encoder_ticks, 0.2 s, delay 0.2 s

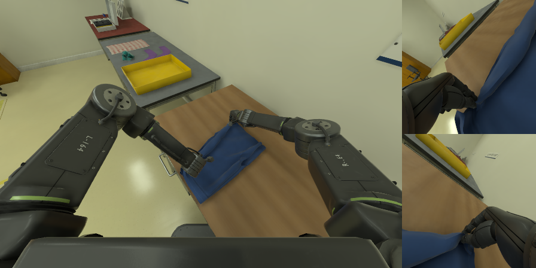R joints 73 25 -110 51 -135 17 -120, 707 -189 838, 20 4 -98, 96 17 20, 0, tips 13 33 105, 19 43 106, 2 39 106, -10 38 102, -24 40 92. L joints 91 6 -138 109 47 -77 152, 428 61 832, 0 0 -100, -87 -48 0, 0, tips 12 -36 106, 21 -41 105, 5 -42 106, -8 -36 47, -18 -35 42. Torso joints 778. Base. Head 0 52. Camera 131 -1 1441, 62 0 -79, 0 -100 0
2876,2334,794,2633,510,2245,686,0,13,33,105,19,43,106,2,39,106,-10,38,102,-24,40,92,3082,2117,481,3290,2586,1177,3775,0,12,-36,106,21,-41,105,5,-42,106,-8,-36,47,-18,-35,42,778,0,0,2048,2048,2635

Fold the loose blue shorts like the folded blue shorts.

2867,2330,799,2623,497,2237,690,1,17,68,86,16,23,95,5,30,100,-10,38,103,-24,40,92,3077,2116,480,3284,2585,1178,3774,0,18,-73,85,13,-25,97,3,-25,95,-8,-36,47,-18,-35,42,778,0,0,2048,2047,2635
